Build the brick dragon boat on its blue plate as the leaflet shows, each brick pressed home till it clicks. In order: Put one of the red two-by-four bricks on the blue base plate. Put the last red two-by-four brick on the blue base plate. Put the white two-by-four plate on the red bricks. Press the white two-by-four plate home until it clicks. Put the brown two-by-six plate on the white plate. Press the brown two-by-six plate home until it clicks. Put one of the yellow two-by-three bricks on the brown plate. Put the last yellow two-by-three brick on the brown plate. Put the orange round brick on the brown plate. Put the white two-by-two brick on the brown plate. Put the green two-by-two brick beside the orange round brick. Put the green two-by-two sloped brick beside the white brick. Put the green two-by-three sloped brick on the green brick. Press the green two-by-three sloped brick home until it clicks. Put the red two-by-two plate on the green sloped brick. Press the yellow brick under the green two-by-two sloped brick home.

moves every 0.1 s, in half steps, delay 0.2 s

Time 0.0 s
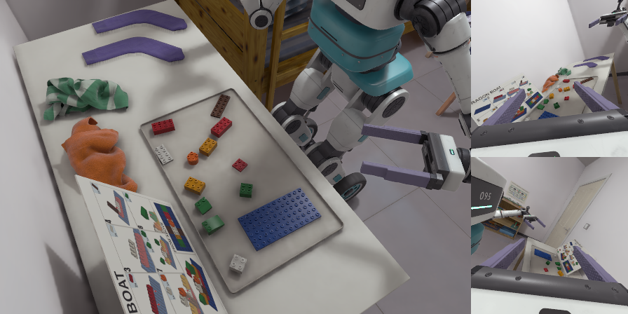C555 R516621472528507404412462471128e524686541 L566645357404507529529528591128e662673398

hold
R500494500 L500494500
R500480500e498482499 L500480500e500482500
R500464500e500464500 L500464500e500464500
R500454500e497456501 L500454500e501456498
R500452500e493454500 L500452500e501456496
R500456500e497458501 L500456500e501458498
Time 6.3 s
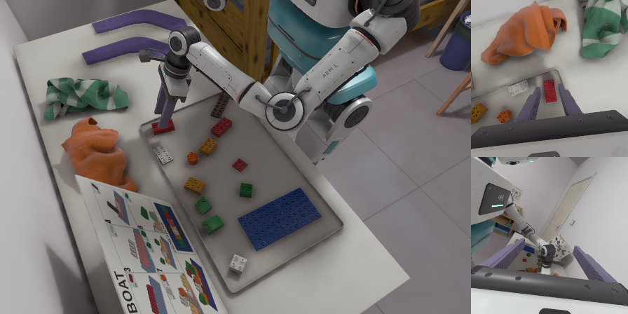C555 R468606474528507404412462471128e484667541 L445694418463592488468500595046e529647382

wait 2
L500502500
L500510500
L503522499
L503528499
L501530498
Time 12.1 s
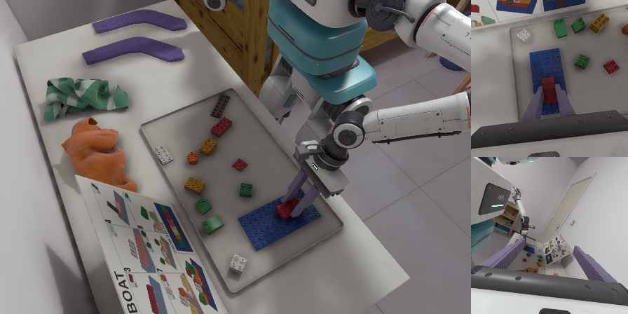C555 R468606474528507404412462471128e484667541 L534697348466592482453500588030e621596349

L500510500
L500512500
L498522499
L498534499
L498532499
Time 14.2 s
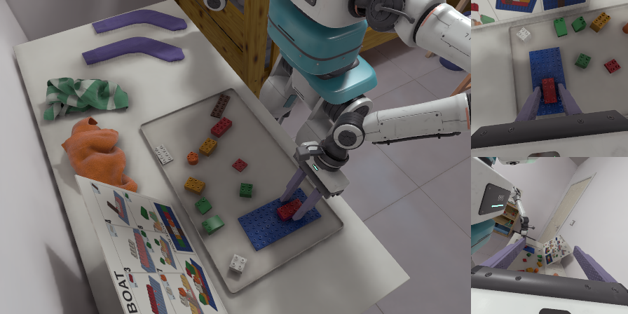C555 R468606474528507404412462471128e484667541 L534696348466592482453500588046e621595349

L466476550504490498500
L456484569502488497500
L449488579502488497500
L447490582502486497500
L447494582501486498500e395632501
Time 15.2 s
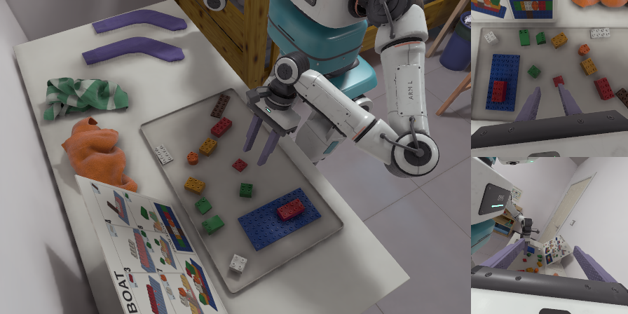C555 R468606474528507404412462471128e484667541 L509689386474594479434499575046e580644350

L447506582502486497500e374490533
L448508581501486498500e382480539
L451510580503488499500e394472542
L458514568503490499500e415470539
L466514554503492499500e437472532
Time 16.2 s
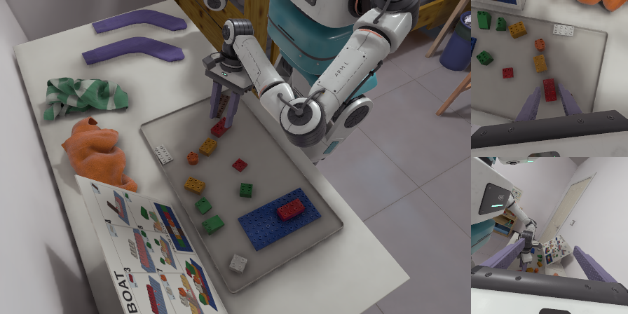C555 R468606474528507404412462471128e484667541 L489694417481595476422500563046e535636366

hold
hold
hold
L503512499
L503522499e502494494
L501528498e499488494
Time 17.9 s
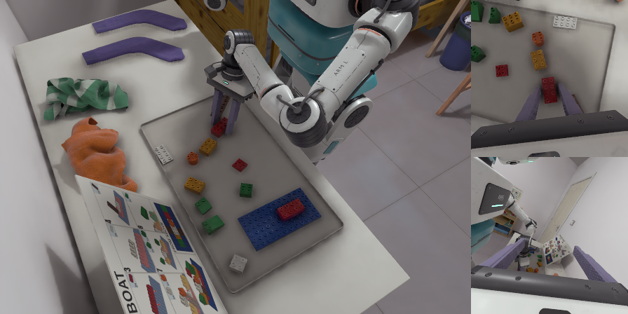C555 R468606474528507404412462471128e484667541 L490701417481595476422500563046e535636365

L500500500500500500469
L500498500
L500490500
L501478498
L503466488500502500500
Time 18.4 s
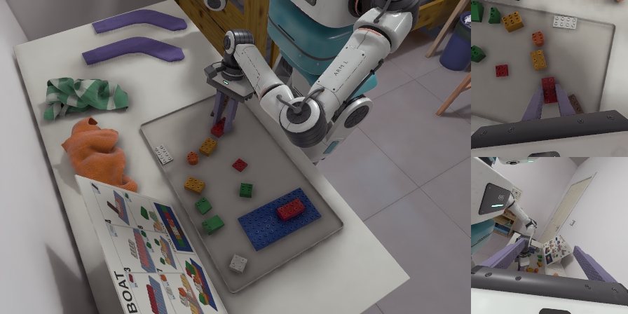C555 R468606474528507404412462471128e484667541 L490701417481595476422500563030e535635365

L509460472500504500500
L521464447501508498500
L531470422501512498500
L536476408500512500500
L539484403500514500500
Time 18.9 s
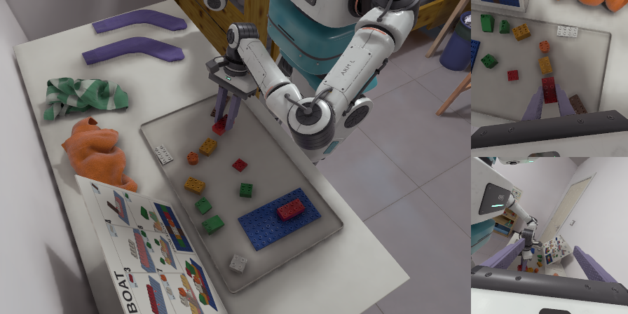C555 R467606474528507404412462471128e484667541 L493692408480595478425500567030e544629355

L539488403500516500500
L538492400498514499500
L538496400498514499500
L538498400498514499500e618458479
L541500400500514500500
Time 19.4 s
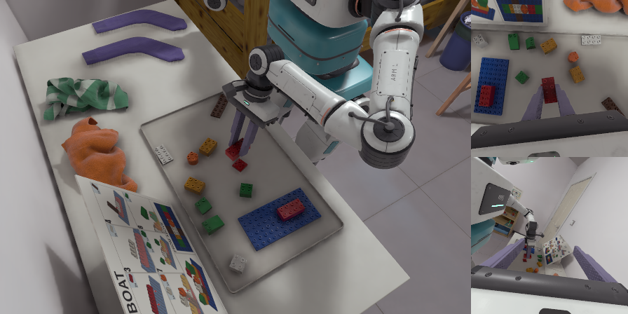C555 R468606474528507404412462471128e484667541 L504688381477595481435500576030e576619341

L541502400500514500500
L538504400500516500500
L536508404498516499500
L534510414497512501500
L527512431497510501500
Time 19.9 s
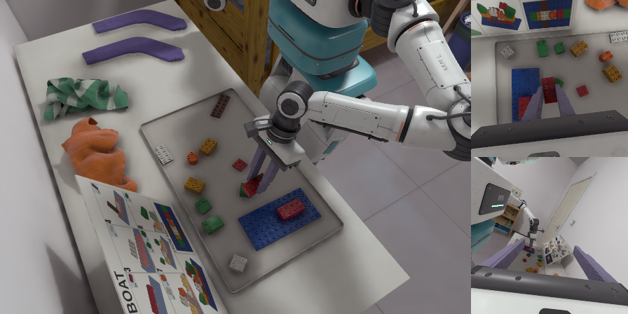C555 R468606474528507404412462471128e484667541 L515689354475595485447499585030e604610342

L519514455500508500500
L510514475500504500500
L504510491
hold
hold
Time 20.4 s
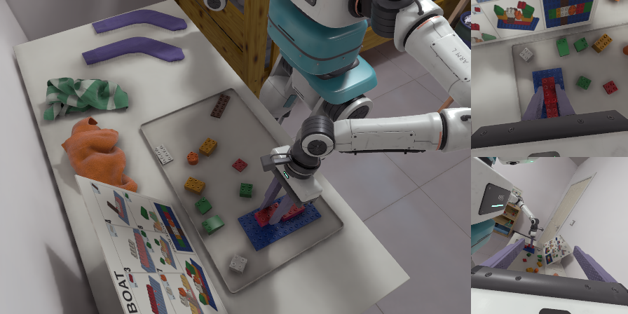C555 R468606474528507404412462471128e484667541 L520692340473595486453500588030e611608344

hold
hold
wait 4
L500514500
L501528498500502500500
L503528499
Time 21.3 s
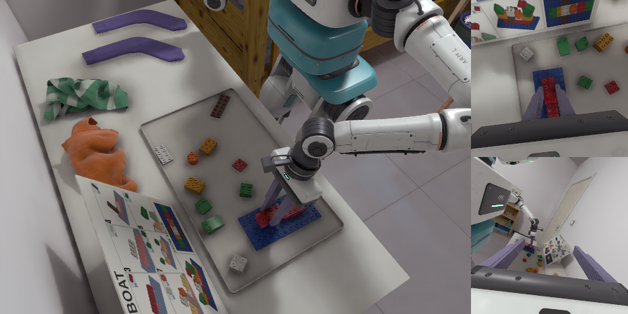C555 R468606474528507404412462471128e484667541 L520693340473595486453500588030e610609344

L502520501
L502514501
L500510500
L500510500
L500512500
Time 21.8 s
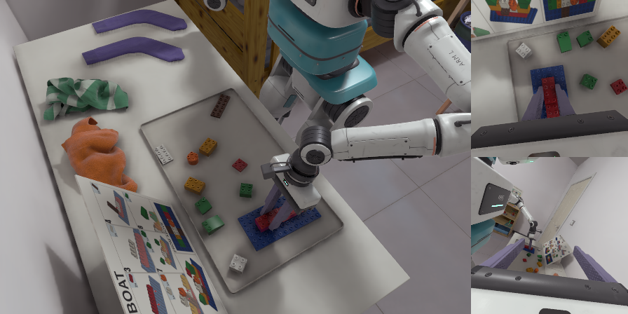C555 R468606474528507404412462471128e484667541 L520699340473595486454500589030e609610344

L500522500
L498534499
L498532499
L498532499
hold
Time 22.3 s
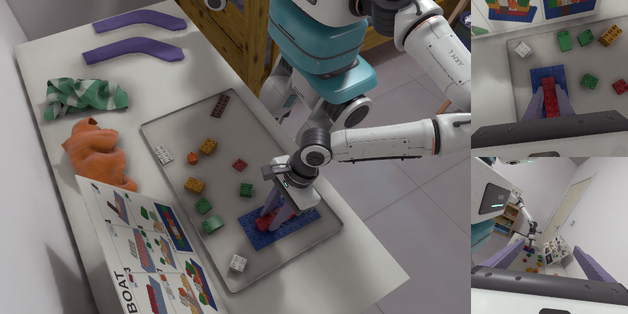C555 R468606475528507404412462472128e484667541 L520700340473595486454500589030e609610344

hold
L500520500
L500508500
L500504500
L500502500501500498513
L500500500
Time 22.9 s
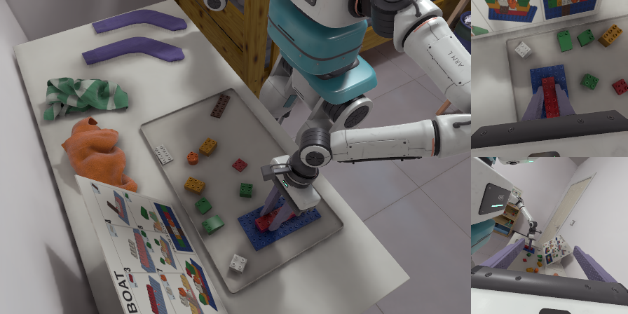C555 R468606474528507404412462471128e484667541 L520700340473595486454500589030e609610344

hold
hold
L500502500
hold
L500498500
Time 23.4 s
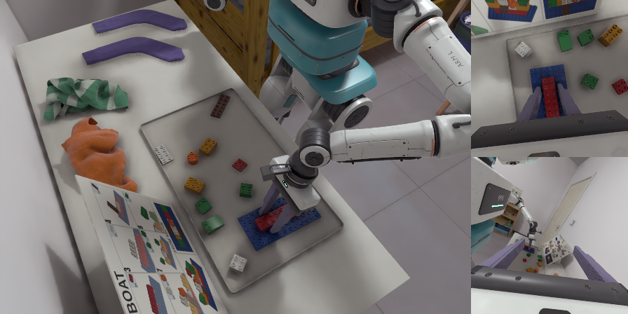C555 R468606474528507404412462471128e484667541 L521700340474595486454500589043e609610344

L500490500
L499480502
L492472504
L483468510
L464472529502498497500
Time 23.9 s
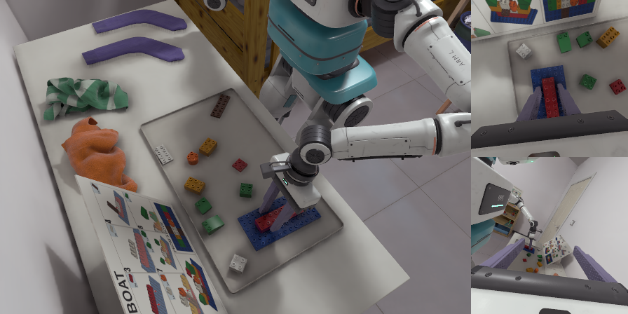C555 R468606474528507404412462471128e484667541 L520696340474595486454500589043e609610344

L444478544504496493500e430512482
L428486553506496492500
L419490559506498492535
L417494562506498492500
L417494562506496492500
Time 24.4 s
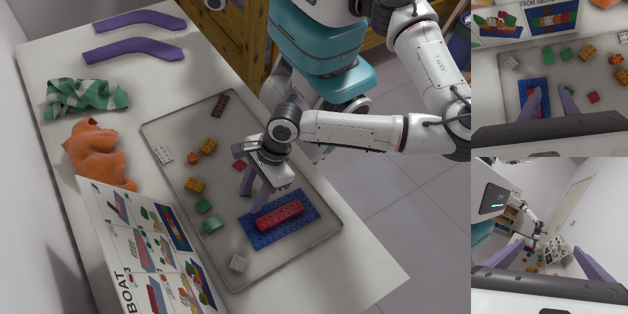C555 R468606474528507404412462472128e485667541 L504690352479597490452499588043e589614340

L417498562506496492500
L416500564506496492500e385508524
L416502564504496493500
L417502562503498492500
L417504562506498492500
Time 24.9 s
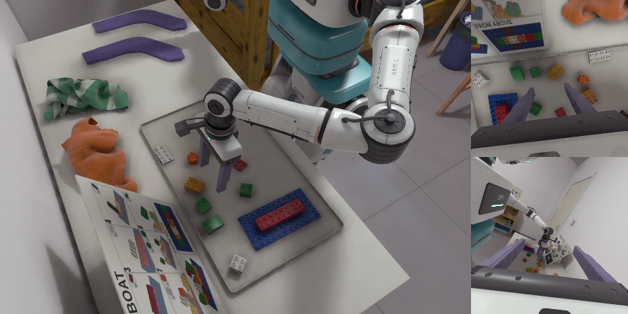C555 R468606474528507404412463471128e484667541 L480690370488599494448499585078e558618345

L417504562506496492500
L417508562504496493500
L418510560504496493500
L429514551503498495500
L445516542502498497500
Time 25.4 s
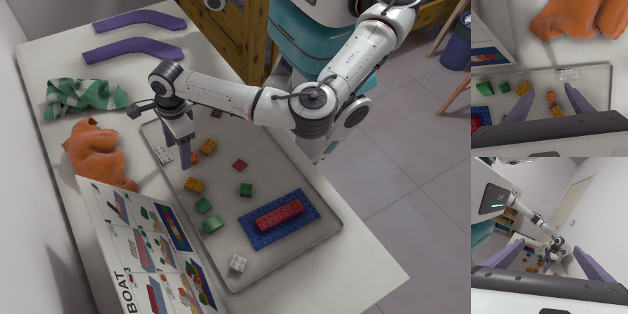C555 R468606474528507404412462471128e484667541 L457692387498600499445500584078e530620363

L465516527501498498500
L479514513
L491508503
hold
L500500500500500500500
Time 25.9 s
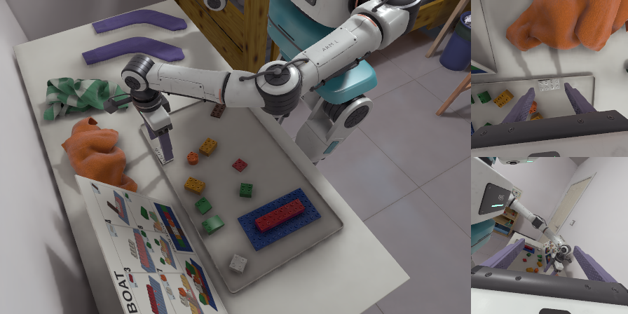C555 R468606474528507404412462471128e484667541 L448695394500600500444500583078e521621375

hold
hold
hold
L502514497
L502526497
L501532498
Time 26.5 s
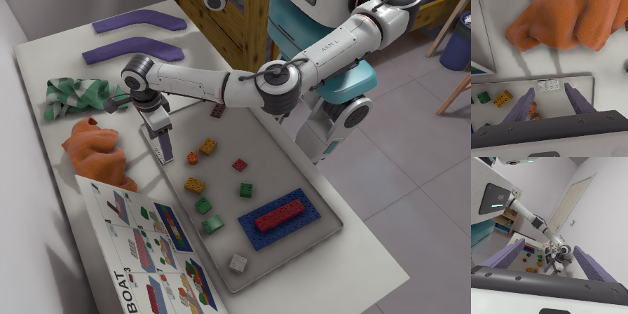C555 R468606474528507404412462471128e484667541 L448695394500600500444500583078e521621375

L500532500
L502524501
L500512500
L500504500
L500502500
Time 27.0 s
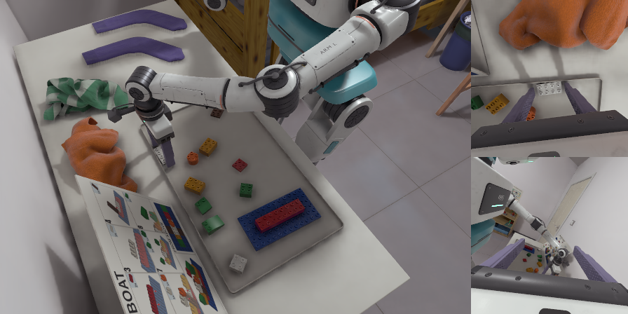C555 R468606474528507404412463471128e484667541 L449703394500600500444500583078e521624376

L500500500500500500460
L500500500500500500460
L500500500500500500460
hold
L500500500500500500460
L500500500500500500490
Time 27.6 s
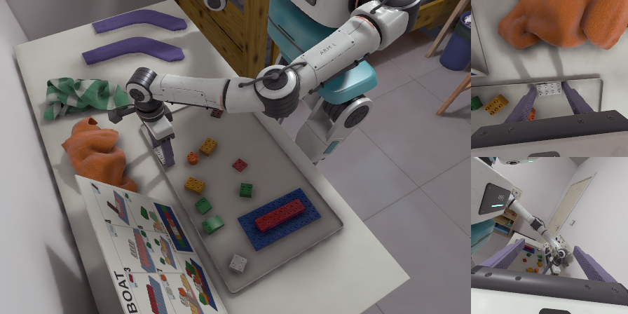C555 R468606474528507404412462471128e484667541 L449703394500600500444500583063e521624376

L500498500500500500490
L500490500500500500490
L501480498500502500500
L509470494500506500500
L518464488500510500500
L532466481500520500500
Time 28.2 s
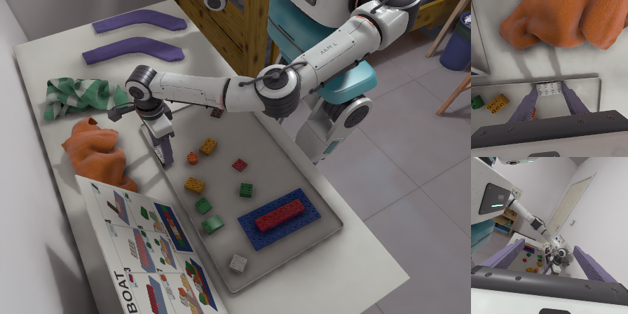C555 R468606474528507404412462471128e484667541 L449700393500600500445500584063e522623374

L546474471501528498500
L555480465501532498500
L558484464501534498500
L559488463501536498500
L559490463501536498500
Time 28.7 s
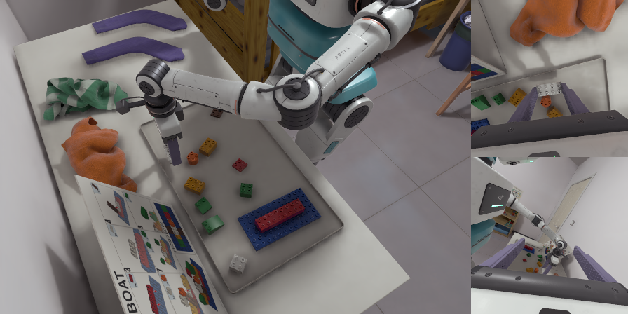C555 R468606474528507404412462471128e484667541 L460692386499600500467500594063e533619360

L559492463500536500500
L559494463500536500500
L559496463499536497500
L559496463499534497500
L559496463501534498500
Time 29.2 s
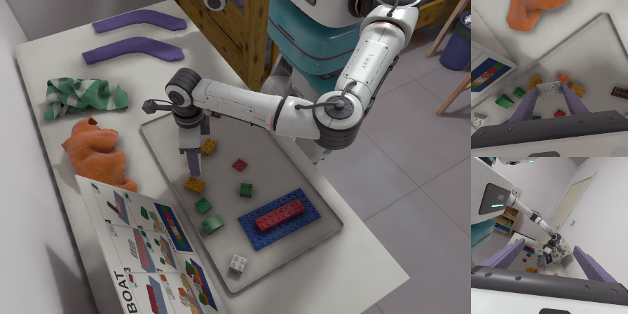C555 R468606474528507404412462471128e484667541 L477690376499600500501500600063e549617349

L559498463501536498500
L559500463500536500500
L559500463500536500500
L559500463501536498500
L559500463499534497500
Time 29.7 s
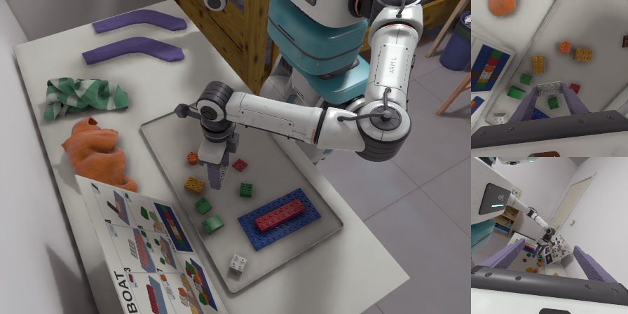C555 R468606474528507404412462471128e484667541 L494689365499600500535500594063e567615342

L559502463498534499500
L559502463500536500500
L559504463501536498500
L559504463501536498500
L557506462500536500500
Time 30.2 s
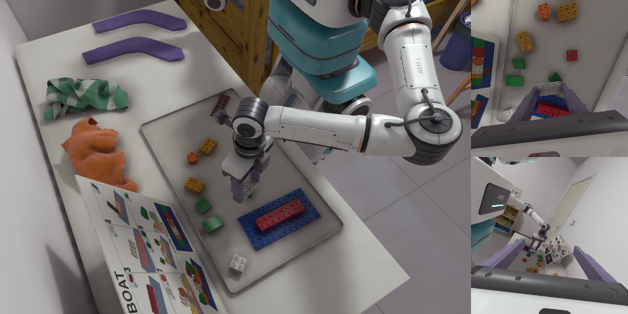C555 R468606474528507404412462471128e484667541 L510690355500600500565500576063e585613340

L555508465500534500500
L550510469498530499500
L541510475498524499500
L527512482501516498500
L514512490501510498500
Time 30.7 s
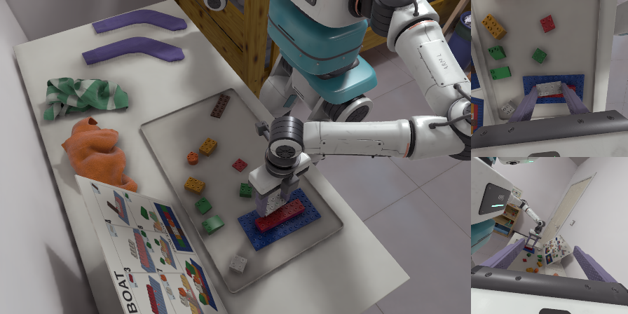C555 R468606474528507404412462471128e484667541 L525692345500600500585500552063e600611341

hold
L503502499
hold
hold
hold
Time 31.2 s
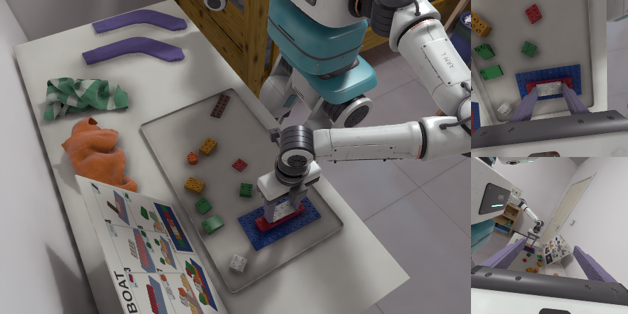C555 R468606474528507404412462471128e484667541 L528694343501600500589499547063e601611342

L498500499499500502500
hold
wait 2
L499506502
L499510502
L500510500
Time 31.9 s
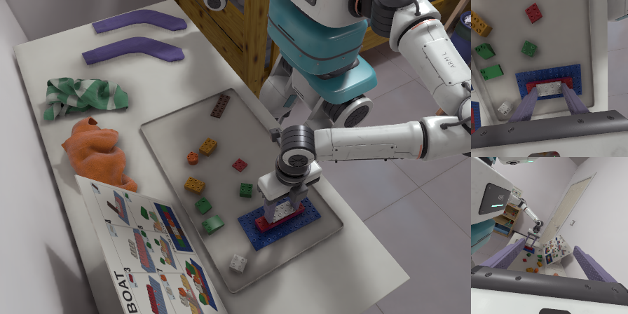C555 R468606474528507404412462471128e484667541 L528694343500600500588500547063e601611342

L500508500
L500506500
L498506499
hold
hold
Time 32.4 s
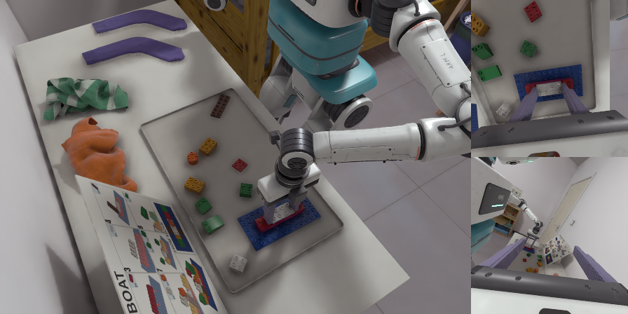C555 R468606474528507404412462471128e484667541 L528696343500600500588500547063e601611341

hold
L500504500500500500510
L500504500500500500507
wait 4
L500500500
L500494500
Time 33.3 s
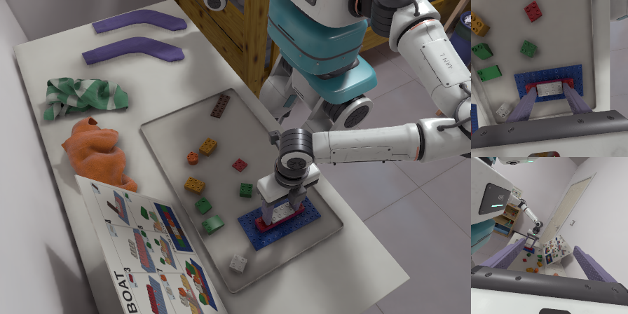C555 R468606474528507404412462471128e484667541 L528696343500600500588500547070e601611341

L499486502
L498482503
L501488503
L502496501
hold
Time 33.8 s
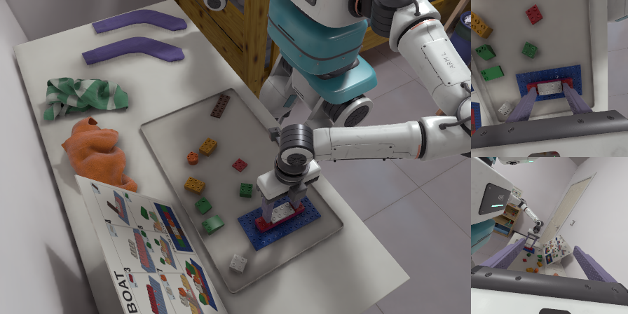C555 R468606474528507404412462471128e484667541 L528693344500600500589500547070e601611342

L500500500500500500460
L500500500500500500460
L500500500500500500460
hold
L500500500500500500460
L500500500500500500460
L500500500500500500470
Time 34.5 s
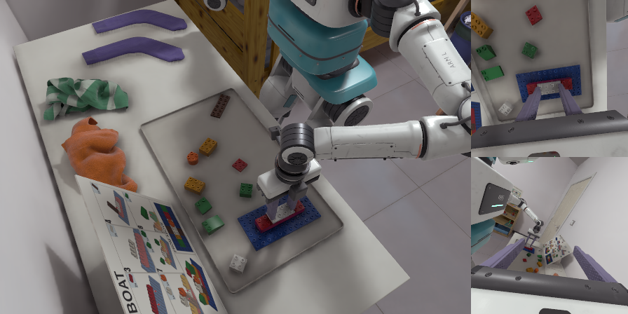C555 R468606474528507404412462471128e484667541 L528693344500600500588500547030e601611342

hold
hold
hold
L500502500
L500506500
L500512500
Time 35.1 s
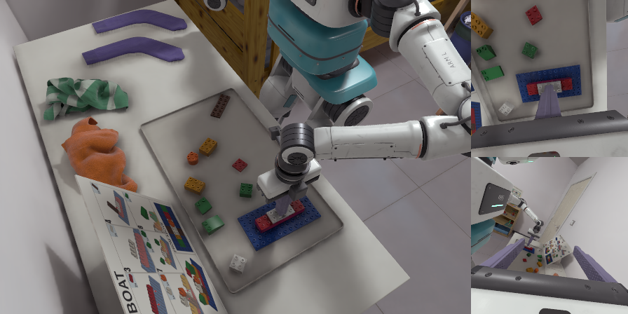C555 R468606474528507404412462471128e484667541 L528693344500600500588500547000e601611342

L500518500
L500526500
L500532500
L500534500
hold
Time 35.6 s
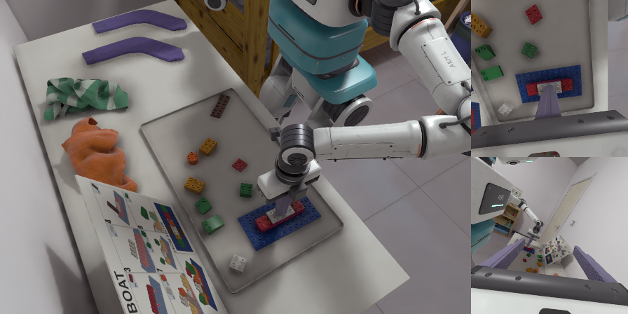C555 R468606475528507404412462472128e485667541 L528694344500600499588500547000e601611341

hold
L500524500
L500514500
L500504500
L499494502
